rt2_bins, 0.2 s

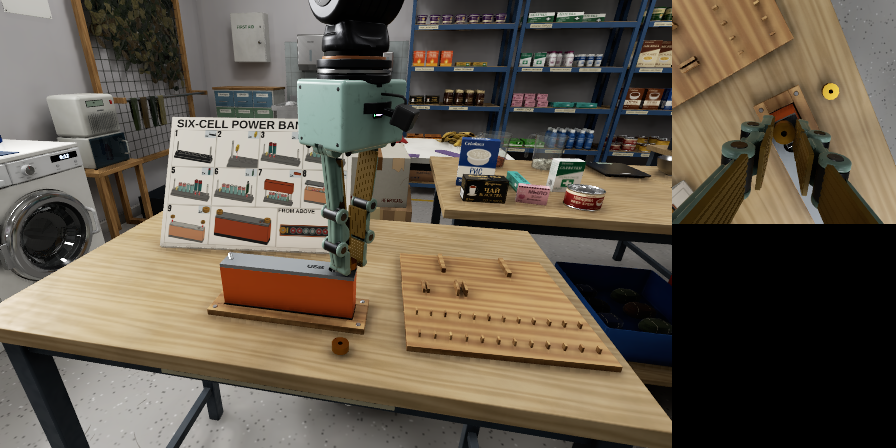R 619 -577 115, 0 0 -100, 55 83 0, 23. Base. Camera 552 -119 363, 17 -90 -40, -98 -19 1

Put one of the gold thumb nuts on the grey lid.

0 128 128 128 128 128 129 200 128 128 128
